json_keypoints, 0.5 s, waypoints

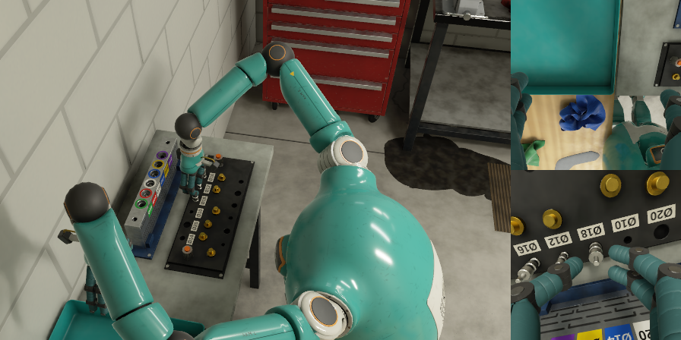R 476 -220 68, 0 2 -100, 14 99 2, 25, tips 0 -22 145, 12 21 146, -12 20 146. L 469 257 335, 0 0 -100, 0 -100 0, 126, tips 0 75 145, 12 -74 147, -12 -74 147. Base. Camera 42 757 1305, 17 -65 -74, -97 -24 -1
{"right": {"points": [476.9, -222.6, 187.8, 473.3, -242.4, 67.4, 479.7, -198.0, 68.3], "thumb": [0.0, -21.6, 145.3], "index": [11.5, 20.7, 146.3], "middle": [-11.5, 19.8, 146.1]}, "left": {"points": [468.6, 257.3, 454.9, 468.8, 184.0, 335.0, 468.7, 330.1, 334.7], "thumb": [0.0, 75.1, 145.4], "index": [11.5, -74.1, 146.5], "middle": [-11.5, -74.1, 146.5]}, "base": [0.0, 0.0, 0.000]}

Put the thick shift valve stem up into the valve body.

{"right": {"points": [476.8, -223.6, 155.9, 473.1, -243.4, 35.5, 479.5, -199.0, 36.4], "thumb": [0.0, -20.9, 145.2], "index": [11.5, 21.2, 146.4], "middle": [-11.5, 19.4, 146.0]}, "left": {"points": [468.7, 257.1, 454.7, 468.9, 183.8, 334.8, 468.8, 329.9, 334.6]}, "base": [0.0, -0.1, 0.000]}
